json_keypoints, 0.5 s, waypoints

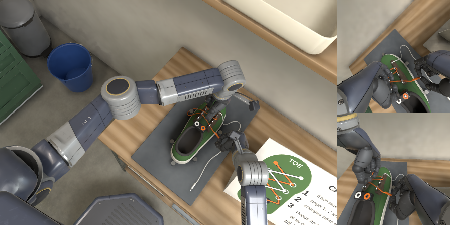R 546 -82 109, -10 60 -79, 96 -16 -24, 0, tips 18 37 107, 19 52 108, 7 45 62, -11 43 56, -22 42 51. L 578 -10 139, -60 4 -80, -80 2 60, 5, tips 18 -32 106, 18 -61 108, 6 -43 74, -10 -40 66, -22 -39 59. Base. Camera 197 -62 1011, 32 18 -93, 62 -78 6
{"right": {"points": [557.7, -154.1, 204.6, 536.5, -80.4, 111.7, 555.7, -83.6, 107.0], "thumb": [17.5, 37.5, 106.6], "index": [19.0, 52.3, 108.1], "middle": [6.8, 45.5, 62.4], "ring": [-10.6, 43.0, 56.0], "little": [-22.2, 41.5, 51.2]}, "left": {"points": [649.3, -14.7, 234.8, 567.7, -9.9, 146.1, 587.6, -10.4, 131.2], "thumb": [17.6, -32.4, 106.5], "index": [17.9, -61.3, 108.2], "middle": [6.2, -43.1, 74.3], "ring": [-10.0, -40.5, 66.0], "little": [-21.6, -39.0, 59.2]}, "base": [0.0, 0.0, 0.000]}

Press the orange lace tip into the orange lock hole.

{"right": {"points": [423.4, -205.6, 361.1, 424.9, -181.7, 243.0, 443.6, -190.5, 243.3], "thumb": [17.6, 42.4, 104.2], "index": [19.9, 46.5, 104.2], "middle": [6.8, 45.5, 62.3], "ring": [-9.9, 42.4, 56.4], "little": [-21.0, 41.5, 51.4]}, "left": {"points": [617.5, 13.2, 291.0, 539.7, 3.2, 199.4, 560.0, 4.7, 185.3], "thumb": [17.5, -32.0, 105.8], "index": [17.8, -61.0, 108.2], "middle": [6.2, -43.1, 74.4], "ring": [-10.0, -40.5, 66.2], "little": [-21.0, -39.3, 58.4]}, "base": [0.0, -0.1, 0.000]}
